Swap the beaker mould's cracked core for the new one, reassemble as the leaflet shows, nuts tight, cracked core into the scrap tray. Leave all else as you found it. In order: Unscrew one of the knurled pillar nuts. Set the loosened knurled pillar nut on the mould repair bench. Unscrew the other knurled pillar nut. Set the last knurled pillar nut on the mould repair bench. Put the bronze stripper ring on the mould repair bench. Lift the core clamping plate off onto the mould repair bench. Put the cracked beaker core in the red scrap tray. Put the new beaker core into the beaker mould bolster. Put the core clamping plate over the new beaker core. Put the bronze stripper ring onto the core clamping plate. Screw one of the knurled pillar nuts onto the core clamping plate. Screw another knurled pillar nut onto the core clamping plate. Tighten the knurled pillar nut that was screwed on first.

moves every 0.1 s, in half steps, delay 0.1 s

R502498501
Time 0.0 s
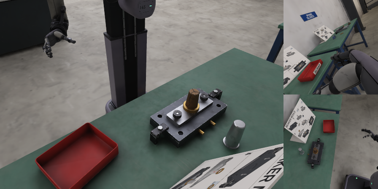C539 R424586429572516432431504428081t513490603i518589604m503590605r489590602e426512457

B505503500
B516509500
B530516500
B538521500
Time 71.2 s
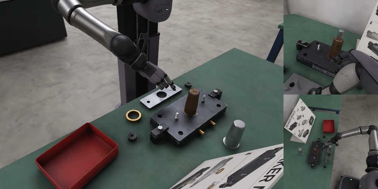C539 R523600395547581536560500420048t513498604i513580605m506537562r492534555e432547443

R545454405503510495500e569460442
R551488395503508495500e582478436
R546532406503508495500
R541564429503508495500
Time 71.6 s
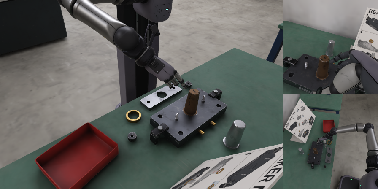C539 R529592379551578535556501417048t513498604i513580605m506537562r491534555e444542433

R538572465500508496500
R543562496
R546544517
R545530526500502500500
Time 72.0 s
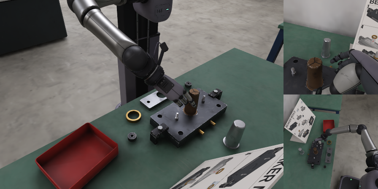C539 R536603373554577534553500415048t513498604i513580605m506537562r491534555e452546429

R534518521
hold
R507502507
R502500504
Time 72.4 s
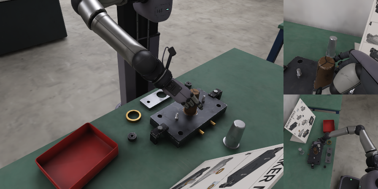C539 R541606376554577534553501415048t513498604i513580605m506537562r491534555e454546428

hold
hold
Rt500509500i499489500
Rt500513500i499486500
Rt500513500i500486500
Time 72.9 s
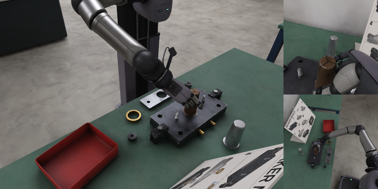C539 R541606376554577534553501415037t513505604i512571605m506537562r491534555e454546427

Rt500511500i500487500
Rt500510500i500488500
Rt500509500i500489500
Rt500505500i500501500
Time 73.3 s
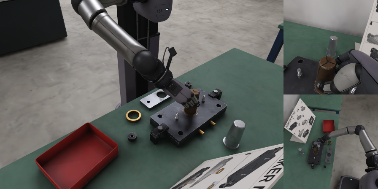C539 R542606376554577534553500415022t512515605i512561606m506537562r491534555e454546427

Rt501510498i502487497m500500499r500500499
Rt502523493i504474490m500500497r500500497
Rt503533488i506464484
Rm500500497
Rt504534487i507464484m500500497r500500498
Rr500500498
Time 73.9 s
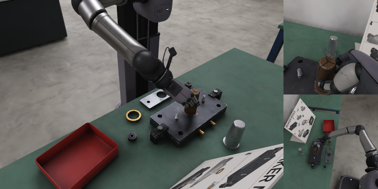C539 R541606376554577534553501415019t513517604i512560605m506537558r491534552e454546427

Rm500500497r500500498
hold
Rt503534487m500500498r500500498
R501496503i507464483m500500498
R501486503
R499470502498500499500m500501498r500501498
R488448497498506499500
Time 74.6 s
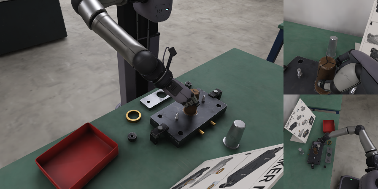C539 R541606376554577534553501415019t512517604i512560605m506537554r492534549e454545428

R475428491499516497500
R451416481498528499500
R431424471500540500500t506534486r500501499
R411444461500546500500
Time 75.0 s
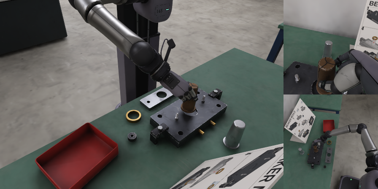C539 R537596374558577528544500410019t510517604i512560605m506538553r491535547e449537432

R400466457500548500500
R392482454498548499500
R390488453498550499500
R388492452498550499500t508535487
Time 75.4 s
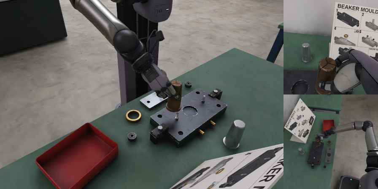C539 R521592366563577512519500402020t510517604i512559605m506538553r491536547e443531437

R390490450500550500500
R390490450500550500500
R388490449499550502500
R388490449499550502500
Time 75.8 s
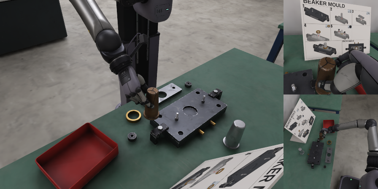C539 R503592357565576495491501400020t511516604i512559605m506538553r491536547e445522440

R388490449497550501500
R391488449497550501500
R390488450499550502500
R392488450499550502500
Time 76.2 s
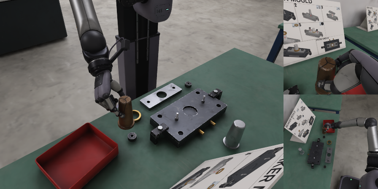C539 R485592347561576477463501407020t512516604i512559605m506538553r491536547e451517439

R392492450499550502500
R397502453499550502500
R404512457499550502500
R425522465499542502500
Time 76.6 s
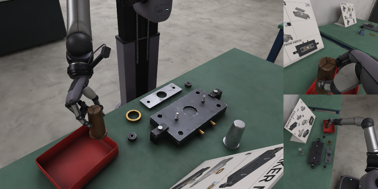C539 R467593339552576461439501421020t512516604i512559605m506538553r491536547e459517435

R446524474496534502500
R469518486
R484506495499512502500
hold
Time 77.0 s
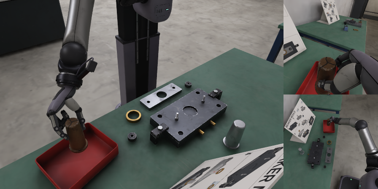C539 R458598333544576452426500433020t512516604i512559605m506538553r491536547e465520430

hold
R501492506
hold
R501502506
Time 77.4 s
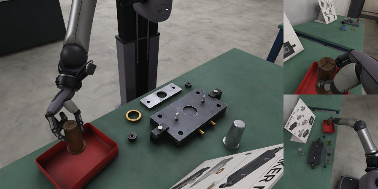C539 R457598333543577452425500434020t512516604i512559605m506538553r491536547e466520430

R500518504
R500536504e506532483
R500548504e508540479
R501548506e506538483
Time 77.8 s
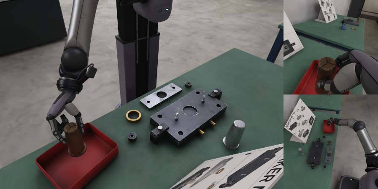C539 R457602333542577452425500434020t512516604i512559605m506538553r491536547e467524428

R501538506
R499530506
R499524506
R500516504i507466484
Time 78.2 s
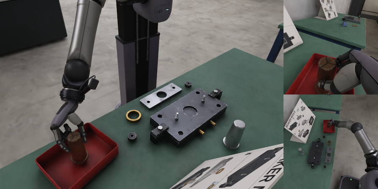C539 R457610333543577452425500434020t512516604i512559605m506538553r491536547e468529426

hold
R501498506
hold
hold
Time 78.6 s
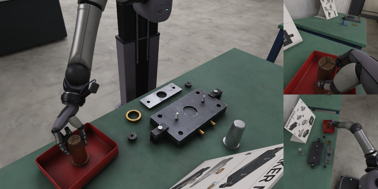C539 R457612333543577452425500434020t513516604i512559605m506538553r491536547e468530426

R502500504t502519496i503481495
R502498504t499500500i500499500
Rt500498500i500501500
Rt500497500i500502500
R501498503t500497500i500503500
R499496506t500493500i500507500m500499502r500499502
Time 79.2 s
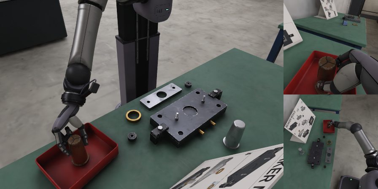C539 R457612333543577452425500434024t513514605i512563606m506538553r491536547e468530426

R486488519t500491499i501513499m500499505r500499504
R473478533t500494500i501508500r500500505
R470456538498498499500m500500505r500499505
R477434533498494499500i500499500m500500505r500499504
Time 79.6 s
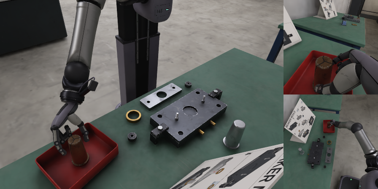C539 R455610336543577452425500434037t512506604i512573605m506537557r491535551e465526428

R497416524498490499500t500501500r500499504
R521410515500486500500
R558428512498484499500
R595452514498482499500m500500501
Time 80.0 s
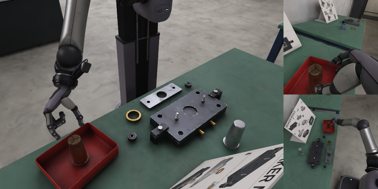C539 R455597340546576454429500430036t512506604i512572605m506537562r492534555e460517434

R620476518498482499500
R635488518499482497500
R638496520499484497500e589478494
R640500521499484497500
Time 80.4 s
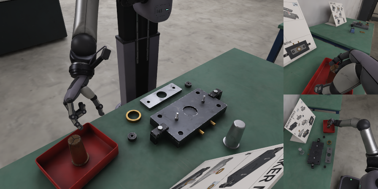C539 R474593342551575458436500423035t512506604i512572605m506537562r492534555e471511435

R643500520498482499500
R643500520498482499500
R641498519498482499500
R640500521499484497500
